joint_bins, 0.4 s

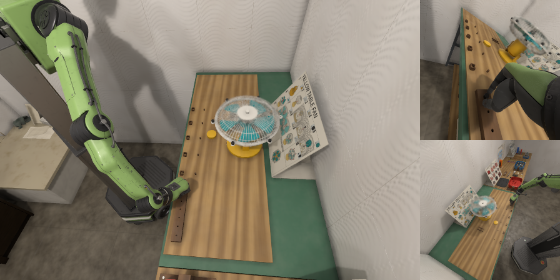R joints -49 51 38 56 46, 41 -601 39, 12 -2 -99, 99 10 11, 8, tips 16 30 124, 15 62 126, 7 45 64, -10 42 58. Torso joints 904. Base. Camera -119 -984 887, 41 45 -79, 67 -74 -7

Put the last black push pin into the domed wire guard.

127 128 129 128 127 25 127 128 128 128 128 128 127 127 131 128 128 130 128 128 128 128
